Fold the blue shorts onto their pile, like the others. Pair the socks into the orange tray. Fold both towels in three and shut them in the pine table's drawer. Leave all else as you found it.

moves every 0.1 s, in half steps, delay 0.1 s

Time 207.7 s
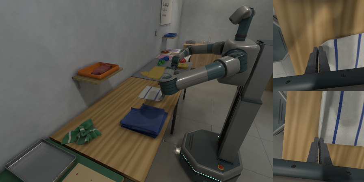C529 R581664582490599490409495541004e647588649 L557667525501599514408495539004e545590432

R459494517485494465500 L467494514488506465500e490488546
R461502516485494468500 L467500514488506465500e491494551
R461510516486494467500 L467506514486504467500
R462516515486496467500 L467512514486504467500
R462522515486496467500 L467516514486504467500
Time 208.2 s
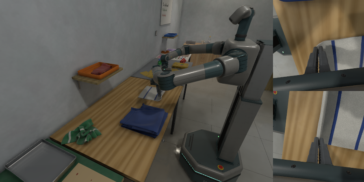C529 R573665585512597480409519537004e636588641 L551667528523597505411519542004e544589442

R465526515486494467500 L467520514486506467500
R465530515488494468500 L468522512486506467500
R467534514488494468500 L471526512486506469500
R469538514489496470500 L472530511488504471500
R474538513490496474500 L477532510489504475500
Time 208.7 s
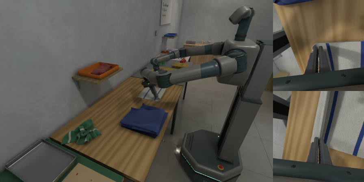C529 R565672588536589470416544530004e621594625 L543672531546588494421544542004e545594460

R480534510493496480500 L480530507490502480500
R488526505497496484500 L488522505492502485500
R497514503499498490500 L496512501495502491500
L500504500
hold
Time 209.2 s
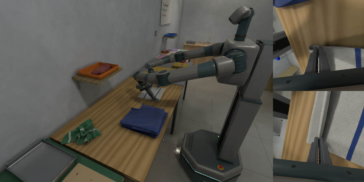C529 R561678590548581467422557526004e611597608 L540678533558581488428557540004e549599474

hold
hold
R506496498501500501511 L503496497500500503511
R507492496501500504524 L504492499502500506524
R500486500504500510500 L496486504505498512500
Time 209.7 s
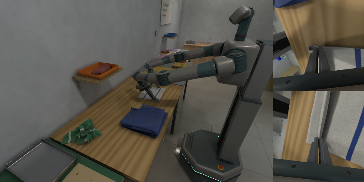C529 R561678590548582467422556526027e611597609 L540678533557581488428557540025e548598473

R490482506505502514500 L488480511506498516500
R487484506504502513500 L485484510506498513500
R490488506502502509500 L488490508504498510500
R480492510504500510500 L477492513504498510500
R462490518506502516503 L459490520506498516503e499482520
